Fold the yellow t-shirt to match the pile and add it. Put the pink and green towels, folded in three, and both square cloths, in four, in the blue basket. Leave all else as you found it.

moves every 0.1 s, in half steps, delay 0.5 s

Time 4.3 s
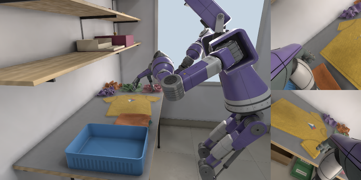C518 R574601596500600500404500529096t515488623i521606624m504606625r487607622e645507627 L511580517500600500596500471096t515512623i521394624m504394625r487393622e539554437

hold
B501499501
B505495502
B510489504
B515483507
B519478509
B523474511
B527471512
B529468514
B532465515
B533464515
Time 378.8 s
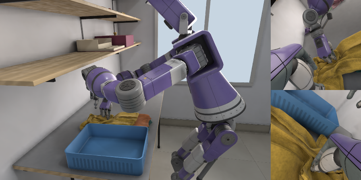C518 R451626508500600500467500405000t514542625i516553626m507544575r490540566e519562565 L443588476489599500511501401025t515481624i515426626m506457574r490460566e494547395

R498472518m500500497r500501497
R499466521m500500497
R501466522m500500497r500501497
R498466523m500500497r500501498
R498466523t503514495i502486495
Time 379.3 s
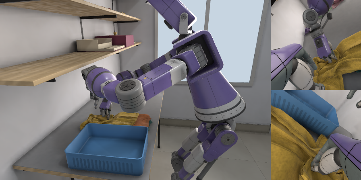C518 R450626509500600500467500405000t513543624i517551626m507544569r490540561e520562565 L443588476489599500511501401025t515481624i515426626m506457574r490460566e494547395

R498466523m500501499r500501499
R499468521r500501500
R498466523t502507498i501493498m500501498r500501499e500478517
R499468521t502503499i501498499m500500501r500500501
R500480513m500499504r500499503
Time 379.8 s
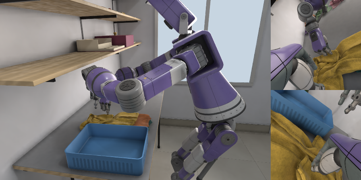C518 R450617515500600500467500406000t513543625i517551626m507544565r490542557e521558570 L443588476489599500511501401025t515481624i515426626m506457574r490460566e494547395

Ri501497499m500499506r500498505
Rt501505498i501495499
Rt501504498m500500501
hold
R503504499500508500500t501501499i500498499m500500501r500500501
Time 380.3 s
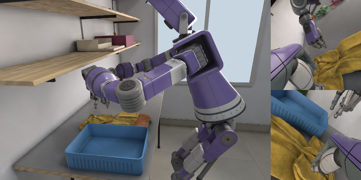C518 R450608520500600500467500405000t514542625i517552626m507545564r490543557e521553574 L443588476489599500511501401025t515481624i515426626m506457574r490460566e494547395

R505508498500518500500t501499500i500502500m500500504r500499503
R508512496500524500500t501492500i499510500m500500505r500499505
R506512494500524500500t500496500i499505500m500500504
R508512494498522499500t500492500i498508500
R508514496498522499500t500497500i499503500
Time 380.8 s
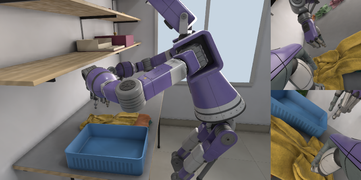C518 R450608520500600500467500406000t514541624i518552626m507544568r490541561e522553575 L443588476489599500511501401025t515481624i515426626m506457574r490460566e494547395

R508514496500524500500t501492500i499507500
R508514496500522500500t501498500i500502500
R506516496500514500500t500494500i499506500
R506518496t500498500i499503500
R506520496t500495500i499506500
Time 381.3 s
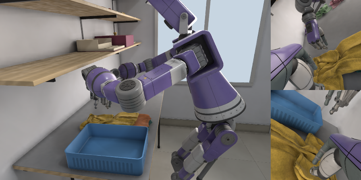C518 R452611519500600500448500414003t514534624i516560626m507544574r490540566e526555578 L443588476489599500511501401025t515481624i515426626m506457574r490460566e494547395

R505520498t500498500i500502500
R505522498t500496500i500504500
R503522497t500498500i500502500
R501522498t500496500i500504500e499504497
R500522500i500503500e499502497
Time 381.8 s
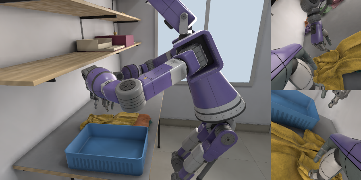C518 R453615518500600500437500422012t515528624i515566626m507544574r490540566e528558578 L443588476489599500511501401025t515481624i515426626m506457574r490460566e494547395

R500524500
R502526501
R502526501
R500520500i500499499
R499512497
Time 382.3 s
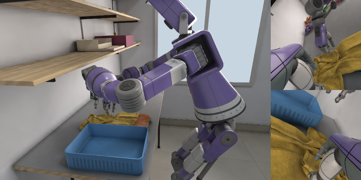C518 R454621517500600500438500422019t515523624i515571626m507544574r490540566e528559577 L443588476489599500511501401025t515481624i515426626m506457574r490460566e494547395

hold
R500500500
Rt501502500i500499500
Rt500504500i500498500
Rt501510498i501492499m500500498r500500498
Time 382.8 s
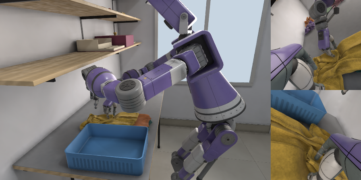C518 R454627518500600500438500422021t515522624i515572625m507544574r490540566e528562576 L443588476489599500511501401025t515481624i515426626m506457574r490460566e494547395

Rt501516496i502485497m500500497r500500497
Rt501512497i501488497m500500497r500500497
Rt500495502i499503502m499500502r500500502
R500502500t499496502i499504502m499500502r500500502
Rt500503500i500496500m500500499r500501499
Rt499496501i499503501m500500501r500500501
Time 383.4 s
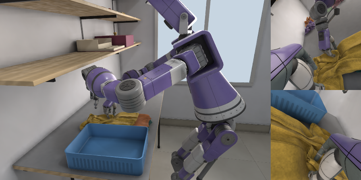C518 R454627517500600500438500422008t516531623i516564624m507544572r490540565e528562576 L443588476489599500511501401025t515481624i515426626m506457574r490460566e494547395

Rt500497501i499503501r500500501
Ri499504501
Rt500502500i500498500
Rt500504499i500495499
Rt500502500i500498500
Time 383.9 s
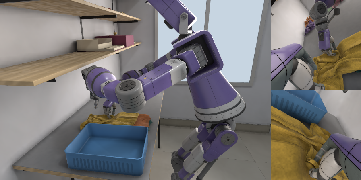C518 R454628517500600500438500422003t515534623i516560624m506544572r490541564e528562576 L443588476489599500511501401025t515481624i515426626m506457574r490460566e494547395

Rt500504499i500495499
Rt501510498i502490497m500500497r500500497
Rt502515495i503485494
Rt501513496i502488496m500500497r500500497
Rm500500497r500500497
Rm500500497
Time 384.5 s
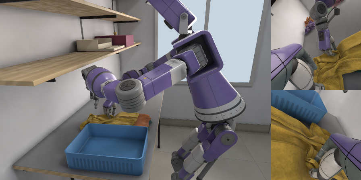C518 R454628517500600500438500422005t515532624i515561625m506544574r490540566e528562576 L443588476489599500511501401025t515481624i515426626m506457574r490460566e494547395

R500502500t501512496i502489496m500500497r500500497
Rm500500497r500501497
Rm500500497
Rm500500497r500501497
Rt501512496i502488496m500500497r500501498
R499498502r500501498
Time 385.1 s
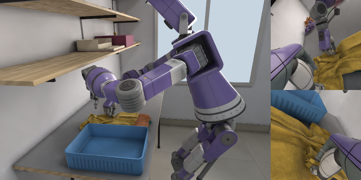C518 R454628517500600500438500422000t516538623i516555624m506544569r490540561e528562576 L443588476489599500511501401025t515481624i515426626m506457574r490460566e494547395

R499488510t501513495i502488495m500501498r500501499
R500474519t501514495i502487495r500501499
R501468522i501487495
R499468521
R498468523
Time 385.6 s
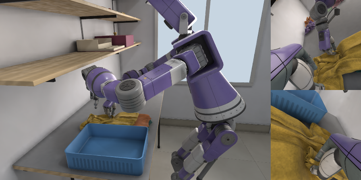C518 R454628517500600500438500422000t516538623i517554624m506544564r490542557e528562576 L443588476489599500511501401025t515481624i515426626m506457574r490460566e494547395

R498468523t501515495
R498468523
R499468521
R498470523i502486494
R499470521
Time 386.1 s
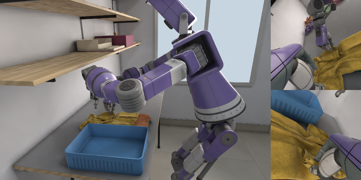C518 R454621522500600500438500422000t516538623i516554624m506545563r490543556e530558580 L443588476489599500511501401025t515481624i515426626m506457574r490460566e494547395

R500482513
R501492504i503486494
hold
hold
hold
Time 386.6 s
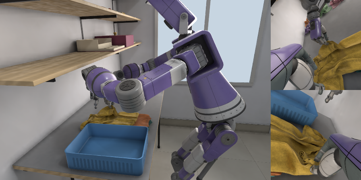C518 R454613528500600500438500422000t515539624i516554625m506545563r490543556e531555584 L443588476489599500511501401025t515481624i515426626m506457574r490460566e494547395

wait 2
R498502518501496503500
R497504537502494505500
R496506552502492507500
R496504558500492506500
R497506561501492504500e514492514
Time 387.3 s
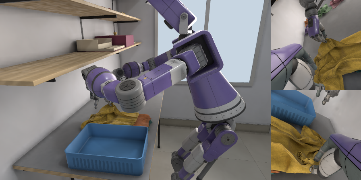C518 R454611529500600500438500422000t516539624i518554625m506545563r490543556e531554584 L443588476489599500511501401025t515481624i515426626m506457574r490460566e494547395

R497506561502492505500e510492512
R497506563502492507500e511496510
R499508561502492507500
R499510561504494506500
R501512562504496506500
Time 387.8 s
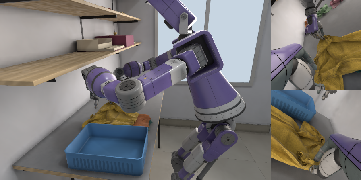C518 R453612542495600501443498418000t516539624i518554625m506545563r490543556e535553587 L443588476489599500511501401025t515481624i515426626m506457574r490460566e494547395

R502512565502496507500
R505514568502496507500
R505516568504496508500
R505516570504498508500
R507516564502498507500
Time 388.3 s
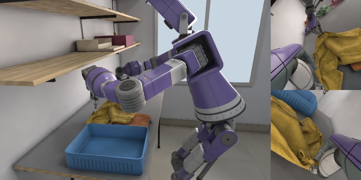C518 R452614559489599503449497414000t516539624i518554625m506545563r490543556e538553589 L443588476489599500511501401025t515481624i515426626m506457574r490460566e494547395

R506516561504496508500
R505516557504496508500
R505516553504496508500
R505512544504496508500
R504508536502496507500
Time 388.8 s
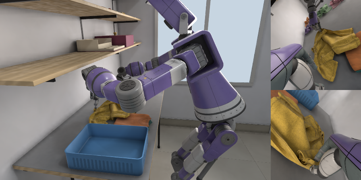C518 R453618577482598504452495413000t516539624i518554625m506545563r490543556e541555590 L443588476489599500511501401025t515481624i515426626m506457574r490460566e494547395

R501506520
hold
hold
hold
hold
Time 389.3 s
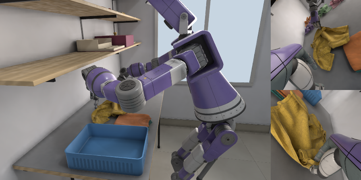C518 R454622590475597505455493411000t516539624i518554625m506545563r490543556e540556589 L443588476489599500511501401025t515481624i515426626m506457574r490460566e494547395

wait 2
R506508508501500503500 L506512496501496498500
R510518519 L510526491503494499500
R513524524501500503500 L514532486503492499500
R510524520501500504500 L513530488503492499500
R512524521 L513530488503492499500
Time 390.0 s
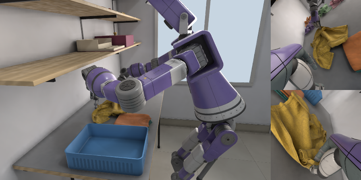C518 R454622591475597505456493411000t516539624i518554625m506545563r490543556e540556589 L443588476489599500511501401025t515481624i515426626m506457574r490460566e494547395

R512522519501500503500i501486494 L513532488503492499500
R507512511t500510496i500490496m500499503r500499502 L513530488503492499500
Rt499502499i499499499m500500505r500499505 L510528489501492498500
Rt499491501i498510501m500498508r500498509 L506518494501494498500
Rt500490501i499511501m500499508r500498508
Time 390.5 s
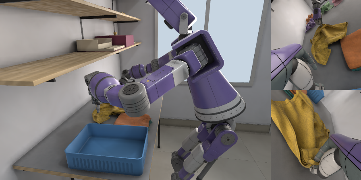C518 R457627595472596506456493411000t516539624i518554625m506545563r490543556e540558588 L445594474490600501517502401025t515481624i515426626m506457574r490460566e497549392

Rt500489501i499511501r500499505
Rt500495500i499504500
Rt500499500m500500502r500500501
Rt500499500i500501500
Rt500496500i500504500
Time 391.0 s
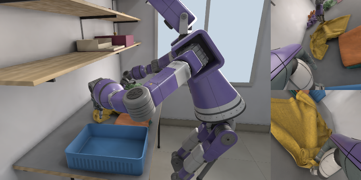C518 R458629597471596506456493411005t515533624i515562625m506543571r490541564e540559587 L448601471492600502523504403025t515481624i515426626m506457574r490460566e501552389

hold
Ri500503500
hold
Rt500499500
R500498500t500498500i500502500
R503484499498502499500e510488514
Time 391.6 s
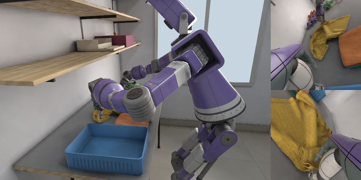C518 R458629597471596506456493411016t515525624i515569625m507543575r490540566e540559587 L448601471491600502523504403025t515481624i515426626m506457574r490460566e501552389

R505468498499502497500t500498500i500502500
R508454496499502496500i500502500
R509450493498504495500t501497500i500502500
R510450491498504495500i500502500
R513452488498504495500t500498500
R518454479496508494500
R524460468494512492500
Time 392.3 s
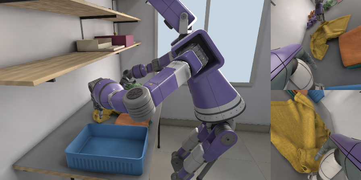C518 R458625597473596506455493411020t515522624i515572625m507543575r490540566e544555591 L448601471491600502523504403025t515481624i515426626m506457574r490460566e501552389

R534462453494514492500
R539464439495514490500 L501500498
R541466432493514489500
R541468434493514491500
R536474441493516491500
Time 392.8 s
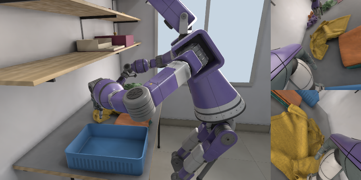C518 R462612593478597506449493414024t515519624i515574625m507543575r490540566e553549598 L448601471492600502523504403025t515481624i515426626m506457574r490460566e501552389

R528480453495514490500e517474511
R514488473496508494500
R505494491
R500498500498500499500
hold
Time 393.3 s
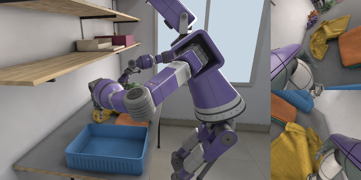C518 R473603577487599504438495422024t515519624i515574625m507543575r490540566e565542603 L448601471492600502523504403025t515481624i515426626m506457574r490460566e501552388

hold
hold
hold
B500499500
B500495500
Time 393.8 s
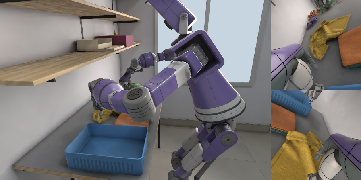C518 R476601572491600502433495426024t515519624i515574625m507543575r490540566e565540604 L448601471491600502523504403025t515481624i515426626m506457574r490460566e501552388

B500490500
B500485499
B500480499
B500475499
B501471499
B501468499
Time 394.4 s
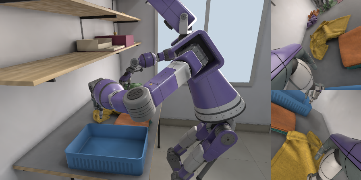C518 R476601574491600502434496425024t515519624i515574625m507543575r490540566e566540606 L448601473492600502523504403025t515481624i515426626m506457574r490460566e501552390

B500466499
B500464499
B500463499
B500463499
B501464499
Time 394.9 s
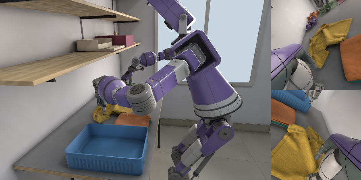C518 R479601588491600502433495426024t515519624i515574625m507543575r490540566e569540619 L451601487492600502522504403025t515481624i515426626m506457574r490460566e503552404

B501464499
B500466499
B500469499
B500473499
B500477499
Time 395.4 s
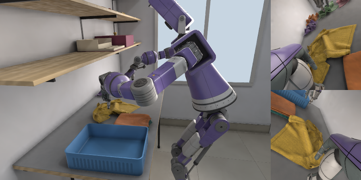C518 R483601608491600502433495426024t515519624i515574625m507543575r490540566e573540638 L455601507491600502522504403025t515481624i515426626m506457574r490460566e507552423

R499500497 B500482499
B500486500
B500491500
hold
hold
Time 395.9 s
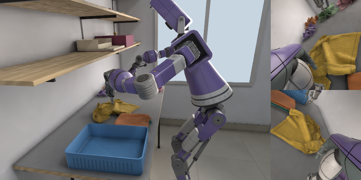C518 R487601624491600502433495426024t515519624i515574625m507543575r490540566e577540654 L458601523491600502522503402025t515481624i515426626m506457574r490460566e510552439

hold
L500500500
hold
hold
hold
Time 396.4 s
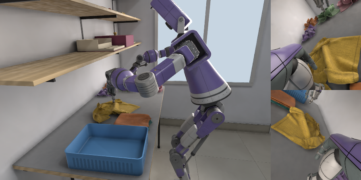C518 R488601628491600502433495426024t515519624i515574625m507543575r490540566e577540658 L458601527491600502522504402025t515481624i515426626m506457574r490460566e510552443

hold
R488506481501490498500t500501500 L487508493501496498500
R474514461499480496500i500499500 L475518487499492497500t500499500
R462520446499476496500 L464524483499490496500
R458520438501476496500 L458526481499490496500
R456520433501476496500t500505499i500495499m500500499r500500499 L457526478499490496500
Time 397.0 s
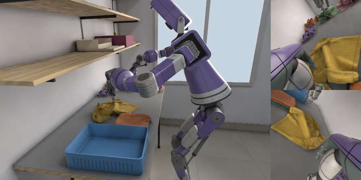C518 R488601628491600502433495426024t515519624i515574625m507543575r490540566e577540658 L458601527492600502522504402025t515481624i515426626m506457574r490460566e510552443

R455524429501476496500t500502500i500498500r500499500 L455528478499490497500
R453524428499476496500t500504499i500496499r500500499 L453530477499490497500
R456524433499476496500t500500501i500501500r500500501 L455530478501490498500
R458526438501476496500t500503500i500496500r500501500e429514449 L461532480501490498500
R463528444501476496500t500499501i500500501m500500501 L466534482499490496500i500501500
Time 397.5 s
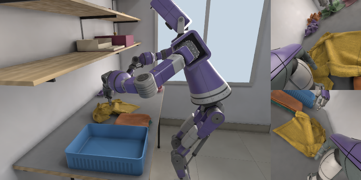C518 R480605615494600501447498415023t515520624i515573625m507543575r490540566e562548652 L451606523495600501529502404024t515480624i515426626m506457574r490460566e509554447

R470526459501478498500t500504499i500496499m500501500 L473532486499490496500
R477530469501480498500t500499500i500501500m500501501 L478532490499490497500
R484532479501486498500 L486534493
R490534488 L491536497
R492538493 L492538497
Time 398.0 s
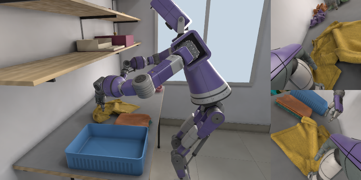C518 R468612597498600500468500405017t515524624i515569625m507543574r490540566e542554638 L439614517498600501538501407024t515480624i515426626m506457574r490460566e507557453

R494540494 L494538498
R496536494 L497534497
R497530497 L499530497
R498526499 L498522499
R500522500 L500518500
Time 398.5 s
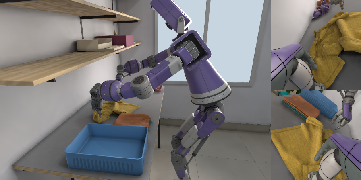C518 R463620591500600500480500402018t515524624i516570625m507544575r490541566e535558628 L435623515500600500542500409023t515480624i515427626m506457574r490460566e506560458

R500518500 L500512500
R500512500 L500510500
R500506500
R500502500
Rt500502500i500498500 Lt500497500i499502500
